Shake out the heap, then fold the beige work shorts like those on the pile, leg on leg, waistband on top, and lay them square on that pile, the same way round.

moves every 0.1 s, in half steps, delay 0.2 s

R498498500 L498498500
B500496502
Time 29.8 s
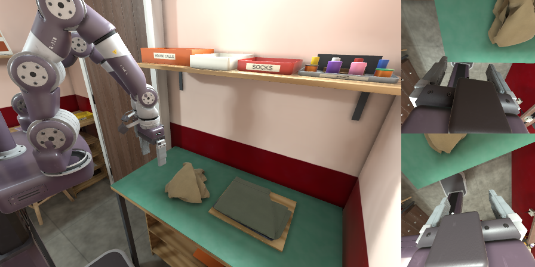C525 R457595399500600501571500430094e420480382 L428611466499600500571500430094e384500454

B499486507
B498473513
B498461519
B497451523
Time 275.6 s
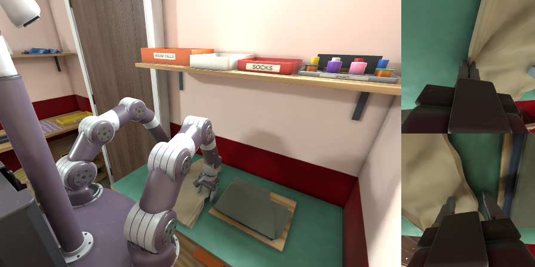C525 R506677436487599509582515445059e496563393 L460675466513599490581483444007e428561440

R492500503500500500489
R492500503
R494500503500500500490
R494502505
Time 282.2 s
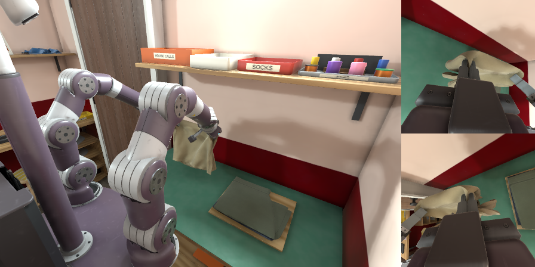C525 R514596456515564575575543449005e478529355 L471596484565564541574457449007e402528407

R518482522506504497500 L515482525506496497500
R511488513504504498500 L508488515504496498500
hold
R502496496
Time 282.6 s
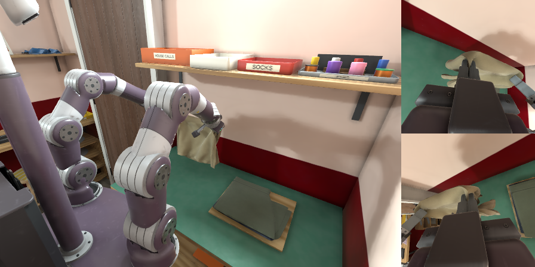C525 R518592462518561577575543449005e480529359 L476592490566561544574458448007e404529410

hold
hold
R502500498
L498500500
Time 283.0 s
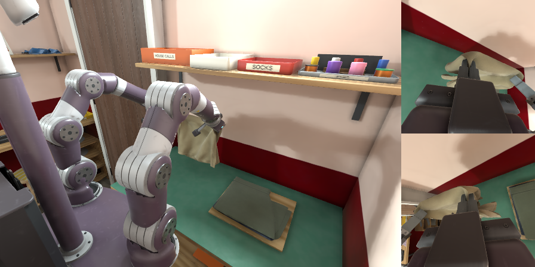C525 R519592462518560578575543449005e480529359 L476592491566560545574458448007e404529410

hold
hold
hold
hold
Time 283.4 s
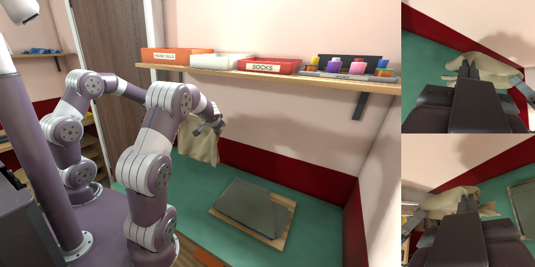C525 R519592463518560578575543449005e480529359 L476592491566560545574458448007e404529410

hold
hold
hold
hold
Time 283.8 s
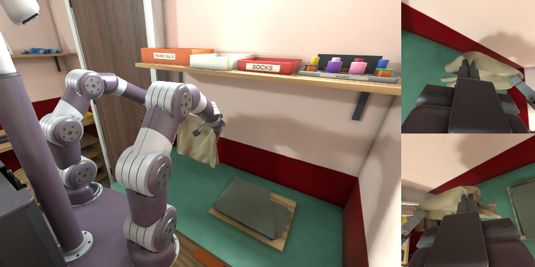C525 R519592463518560578575543449005e480529359 L476592491566560545574458448007e404529410

hold
hold
hold
hold
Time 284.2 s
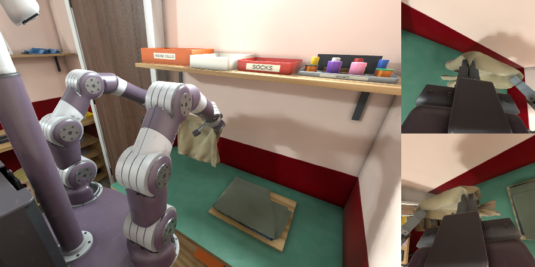C525 R519592463518560578575543449005e480529359 L476592491566560545574458448007e404529410

hold
hold
hold
hold
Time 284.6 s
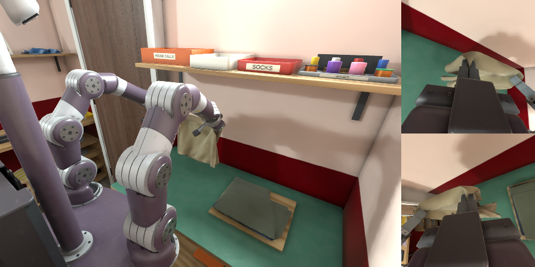C525 R519592463518560578575543449005e480529359 L476592491566560545574458448007e404529410

hold
hold
hold
hold
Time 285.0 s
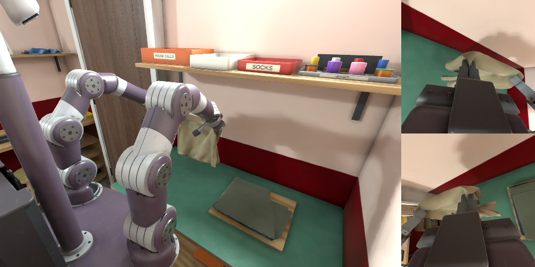C525 R519592463518560578575543449005e480529359 L476592491566560545574458448007e404529410

hold
hold
hold
hold
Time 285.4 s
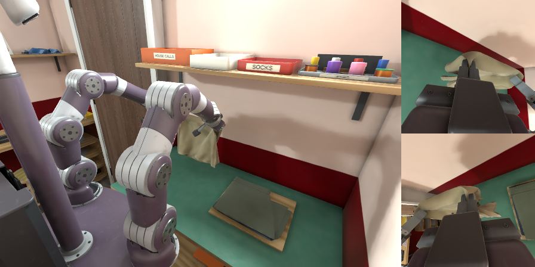C525 R519592463518560578575543449005e480529359 L476592491566560545574458448007e404529410

hold
hold
hold
hold
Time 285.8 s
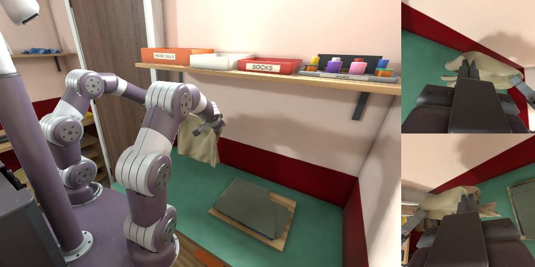C525 R519592463518560578575543449005e480529359 L476592491566560545574458448007e404529410

hold
hold
hold
hold
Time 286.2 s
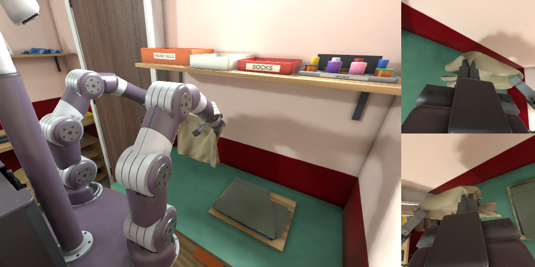C525 R519592463518560578575543449005e480529359 L476592491566560545574458448007e404529410

hold
hold
hold
hold
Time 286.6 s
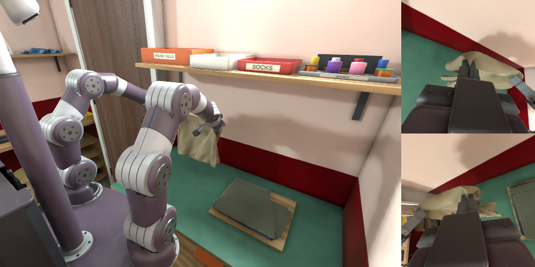C525 R519592463518560578575543449005e480529359 L476592491566560545574458448007e404529410

hold
hold
hold
hold
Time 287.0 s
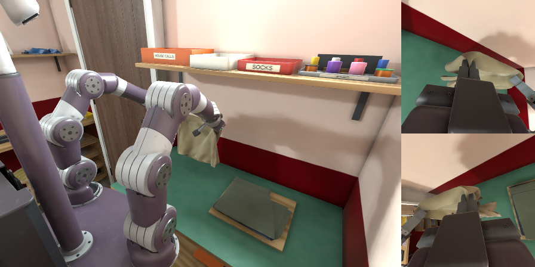C525 R519592463518560578575543449005e480529359 L476592491566560545574458448007e404529410

hold
hold
hold
hold
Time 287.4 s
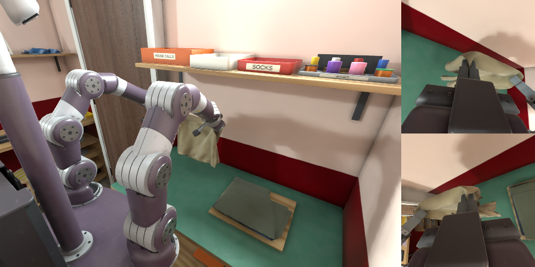C525 R519592463518560578575543449005e480529359 L476592491566560545574458448007e404529410

hold
B500495500
B500484500
B500471500
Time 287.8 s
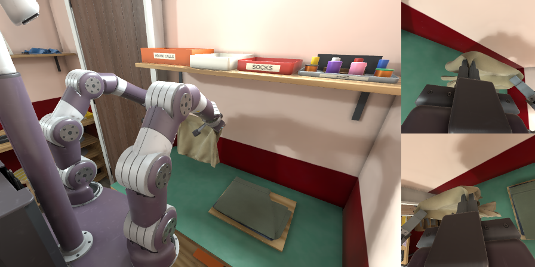C525 R519592463518560578575543449005e480529359 L476592491566560545574458448007e404529410

B500459500
B500449499
B500441499
B499436499
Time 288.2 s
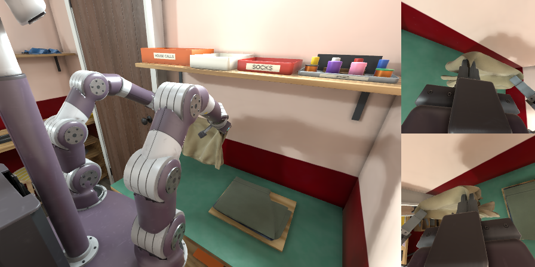C525 R527592457519560577575542449005e490529353 L485592485566560545574457448007e413529404

B499435500
B500437500
B500443499
B500450499
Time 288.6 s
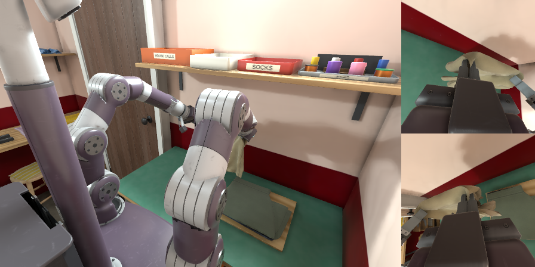C525 R550592441519560578575543449005e511529338 L507592469566560545574458448007e435529389

B500459500
B500471500
B500484500
hold
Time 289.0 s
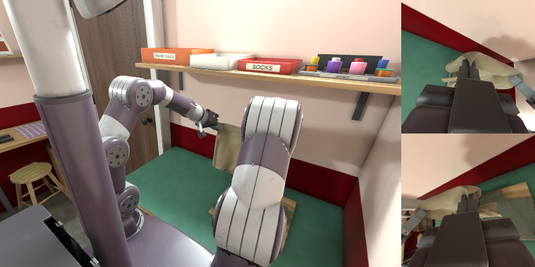C525 R567592429519560578574543449005e529529325 L525592458566560545574458448007e453529377

hold
hold
hold
hold
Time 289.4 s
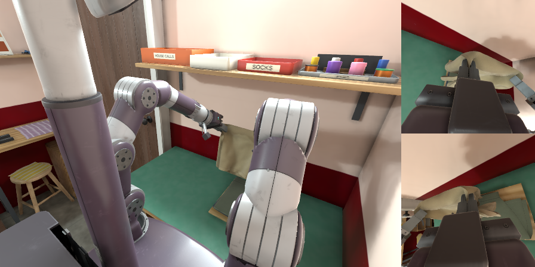C525 R571592427519560577575543449005e533529323 L529592455566560545574457448007e457529374

hold
hold
hold
R498498498500500500500 L498498498500500500500
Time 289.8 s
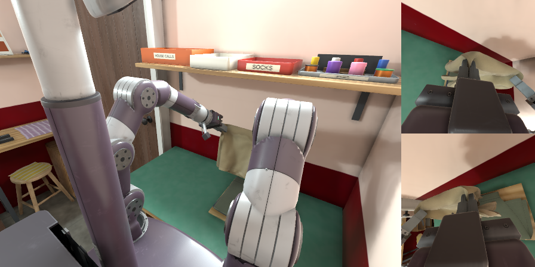C525 R571592426519560578575543449005e533529323 L529592455566560545574458448007e457529374

hold
hold
hold
hold
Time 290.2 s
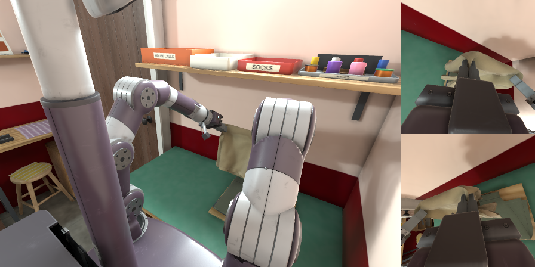C525 R571592427518560577575543449005e533529323 L529592455566560545574458448007e457529374

hold
hold
hold
hold
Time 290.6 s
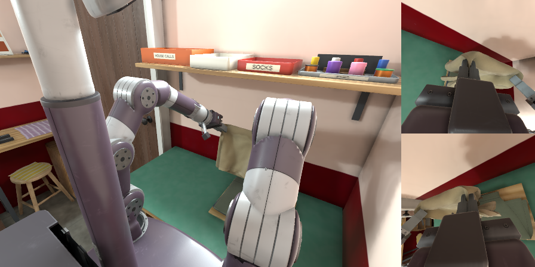C525 R571592427518561577575543449005e533529323 L529592455566560545574458448007e457529374

hold
hold
hold
hold
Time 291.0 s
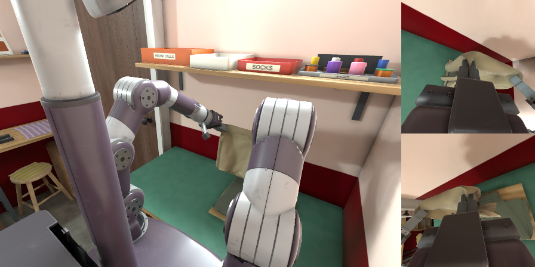C525 R571592427518561577575543449005e533529323 L529592455566560545574458448007e457529374

hold
hold
hold
hold
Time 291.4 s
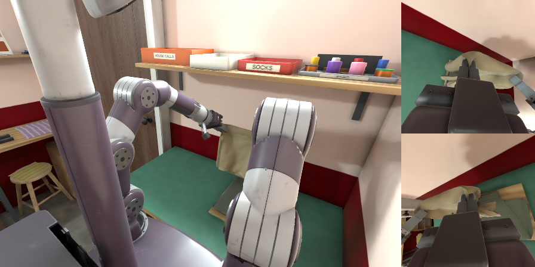C525 R571592427518561577575543449005e533529323 L529592455566560545574458448007e457529374

hold
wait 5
R512496499 L512496501500498500500e506512499
R526496499500500500500e504510502 L524498502e513510507
R534498501 L530498503
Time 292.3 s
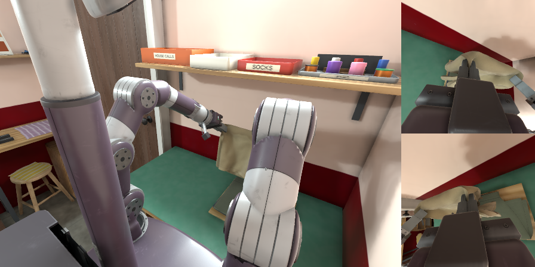C525 R571592427518561577575543449005e533529323 L529592455566560545574458448007e457529374

R532498503 L530498503
R530498503 L530498503
R530498503 L531496505
R533498505 L531496505
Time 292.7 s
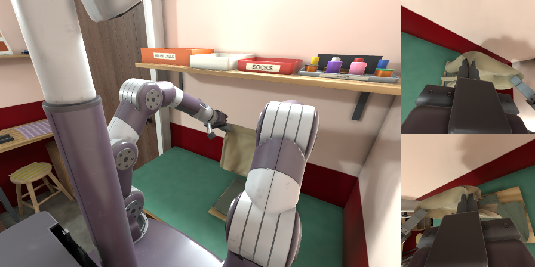C525 R577592428518561577575543449005e535531325 L535592456566561545575458448007e460531376

R535498505 L533498505
R535498506 L533498507
R535498506 L533498509
R533498509 L533498511
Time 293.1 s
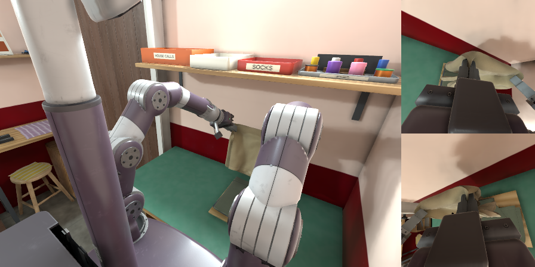C525 R584592429518561577575543449005e539533328 L542592457565561545575458449007e464532379

R533500511 L533498513
R535500512 L534500515
R536500514 L534500517
R538502518 L536504520500498500500
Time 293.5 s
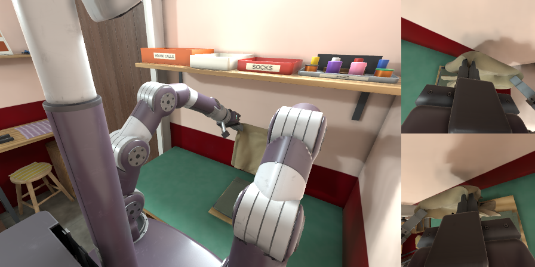C525 R592593432518561577575543449005e544536331 L550593460565561545575458448007e469534383

R538506522 L538506522
R538510522500500500500 L537510524500500500500
R534514521498500500500 L530514523
R524516514 L522518516500500500500
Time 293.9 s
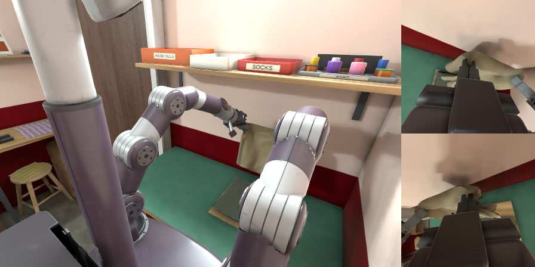C525 R600594436518561577575543449005e549540337 L558594464565561545575458449007e475539388

R511520509500500500500 L511522509498500500500
R504528504498500502500 L502528504498502500500
R500536500496500502500 L498536502496502502500
R500542498496498502500 L498544502496502502500
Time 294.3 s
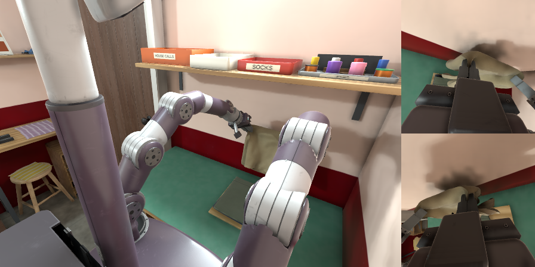C525 R605598440517562577575542449005e554545341 L564599468565562544575458449007e480544393

R498544498496498502500 L498544500496502502500
R495540494496498504500 L494540497496502502500
R493534491496498504500 L491538491494502503500
R488532483496498502500 L486534483496502502500
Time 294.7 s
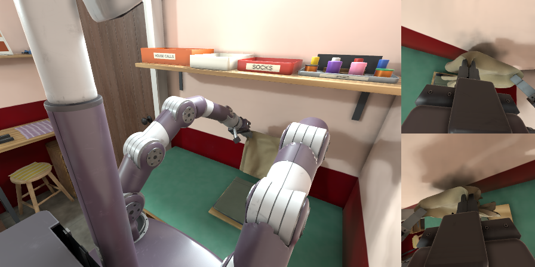C525 R606606440515565575575542449005e556549344 L564606468565564541575458448007e482548395

R486532477496498502500 L484532478496502502500
R481530476496498502500 L481528476496502502500
R481528476496498504500 L481526476496502502500
R483524476496498504500 L482524478496502502500
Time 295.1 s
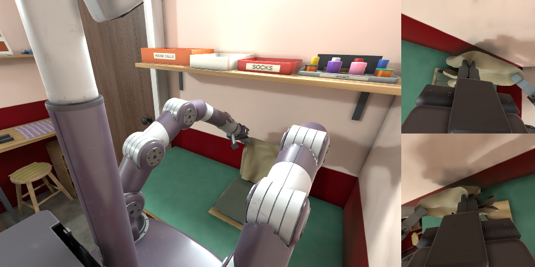C525 R604615438512567573575542449005e557551343 L562616466564567537575458449007e482549396

R484520478496498502500 L484522478496502502500
R484516480496498502500 L484518478496502502500
R484516478 L484516478496500502500
R486516477498498502500 L484516480496500502500
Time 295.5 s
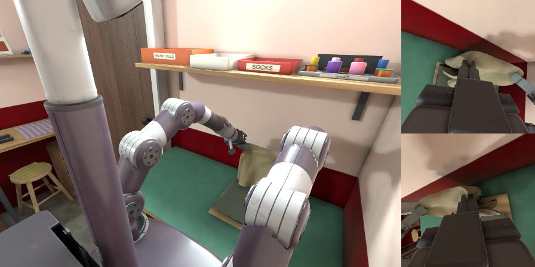C525 R601621433509570571575542449005e556550342 L559621461563570534575458448006e480549395

R486514477498498504500 L486516477496502502500
R486512479496498504500 L486512479496502500500
R484510480 L484512480496502500500
R484510480498498502500 L484510480
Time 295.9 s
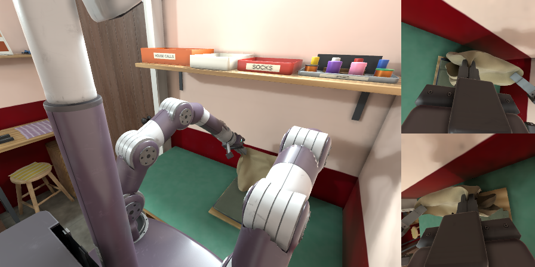C525 R598625428507571570575543449005e555550340 L556625457562571532575458449006e479548393

R486508481 L484508480498502500500
R486508481498500502500 L486506479496502500500
R486506481498500502500 L486506481
R486506481498498504500 L486508481498500502500
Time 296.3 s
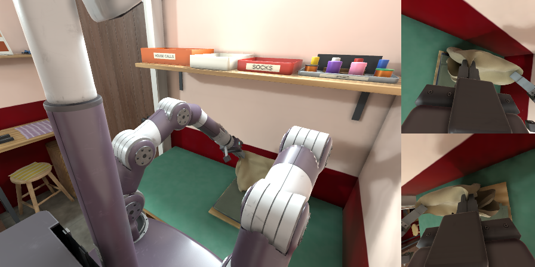C525 R595628425505572569575543450005e554549338 L553628453563572530574457449006e477548391

R486504481 L488506481498502502500
R491502487 L491502487
hold
hold
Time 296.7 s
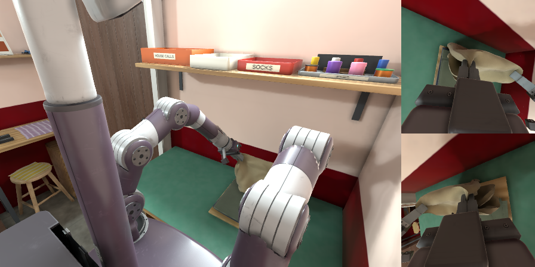C525 R593629421503573568574544450005e553548336 L551629449562573528574457449006e476547390

hold
R498496498500500500500
hold
L498498498
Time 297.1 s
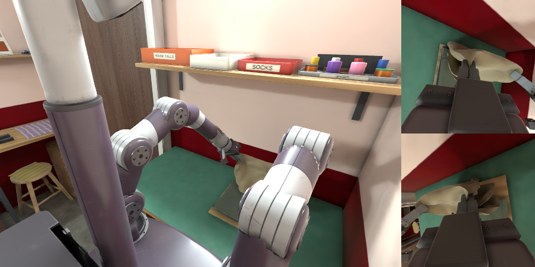C525 R592630420503573568574544450005e553548336 L550630448562574527574457449006e476547390

hold
R497500494 L498500496
R493504487498500502500 L493504487498500498500
R488508479 L488510479496500500500
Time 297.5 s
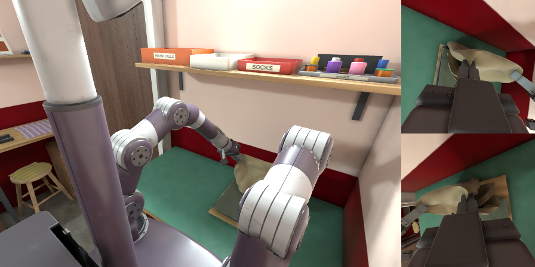C525 R592629420503573568574544450005e553548336 L550630448562574527574457449006e476547390

R483512476496498502500 L484512478496500500500
R483514476496498504500 L483514476496502500500
R483516474496498504500 L481516474494502501500
R481518472496498504500 L481518472494502503500
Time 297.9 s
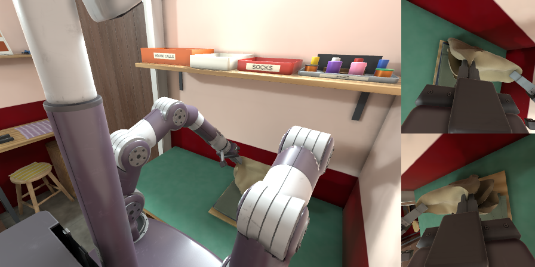C525 R590632417501575567574544449005e552547335 L548632445562574526574455450006e475547388

R481518470496498504500 L481520470494502503500
R478522466497496506500 L478522466494504503500
R476524464497496506500 L476524464492504503500
R476526464495496507500 L476526462492504503500
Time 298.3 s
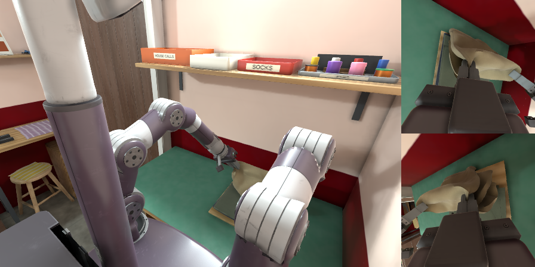C525 R587636411498576565573545449005e551547333 L545636439561576522574454450006e473547387

R476526462495496507500 L476528462492504503500
R476528462493494509500 L476530462490506503500
R474530462493494509500 L476530462488506503500
R476530462493494509500 L476532464488506503500
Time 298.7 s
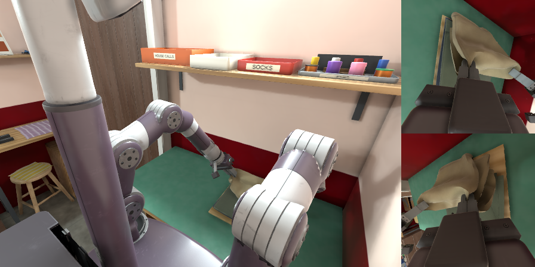C525 R582642404493578562573546450005e551548330 L540642432560578516573453451006e471548385

R478530464493494509500 L476530464490506501500
R478530466493494509500 L476530464490506503500
R479528468495496509500 L479528468490506503500
R479526470495496507500 L481526470490506505500
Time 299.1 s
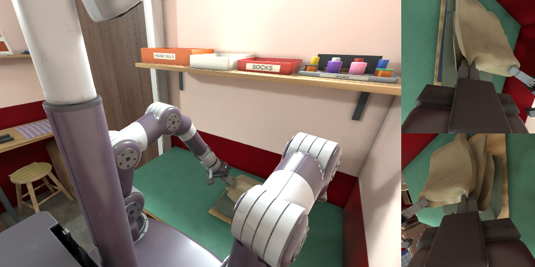C525 R577648396485581557572549451005e553549330 L535649424560580507572451451006e470550385

R479524472493496507500 L481524472492504505500
R481520474492496505500 L483522474492504505500
R483516476494496505500 L483518476494504503500
R486516477496496502500 L484516478494504503500
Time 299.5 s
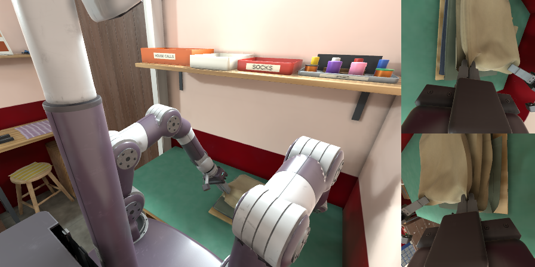C525 R573655390479582553571550451005e554551329 L531655418557582500572450451006e471552386

R486516479496496502500 L484514480496502502500
R488512483496498502500 L488512483496502502500
L493506491
hold
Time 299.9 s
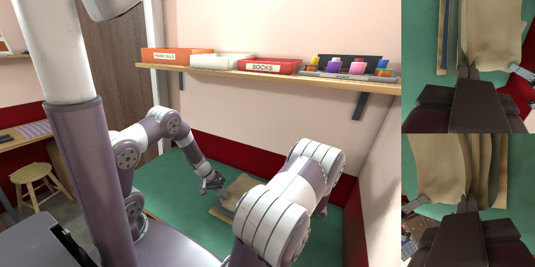C525 R570658385476583549572550451005e555552329 L528659413555583495572450452006e471553386

R498498498
hold
hold
R494500499502500502500 L494498497500500498500
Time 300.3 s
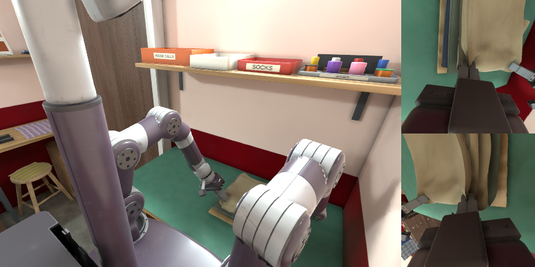C525 R569659384475584548571550451005e555553329 L527660413555583494572450452006e471553386

R490500497 L489500495
R487500495502500502500 L485500493498500496500
R487500493502500502500 L485500493497500494500
R487502493504500502500 L485502491497500492500
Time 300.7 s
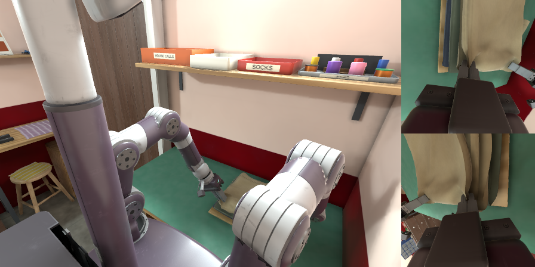C525 R568660384474583549571551451005e555553329 L526660412556583494571449452006e470554386

R487502493504500502500 L487502491497500492500
R487502491504500504500 L487502491495498492500
R489502491504502504500 L487504489495498492500
R489504491504502502500 L487504489497498490500
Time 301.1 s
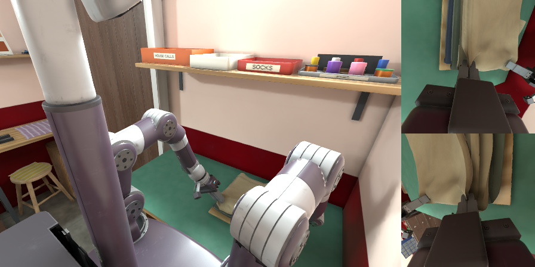C525 R566661383473582551570553452005e554553328 L524660411560580492568444453006e467555386

R491504493504502502500 L489504491497500492500
R491504493 L491504491497500494500
R493504495504502502500 L493504493497498494500
R495504494 L493504495497498494500
